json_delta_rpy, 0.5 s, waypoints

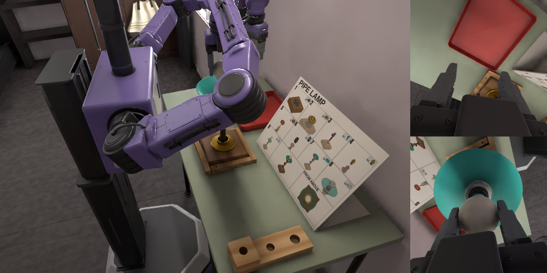R 339 36 1110, 0 0 -100, -100 6 0, 56. L 500 270 1041, 0 0 -100, 48 -88 0, 65. Base. Camera 210 -781 1545, 6 76 -65, 99 -12 -5

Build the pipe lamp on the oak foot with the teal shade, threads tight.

{"right": {"position": {"x": -0.1, "y": -0.7, "z": -0.4}, "rotation": {"roll": 0.1, "pitch": 0.1, "yaw": -68.9}, "grip": 0.54}, "left": {"position": {"x": -0.2, "y": -0.1, "z": 0.4}}, "base": {"forward": 0.1, "left": 0.0, "turn_left": 0.0}}
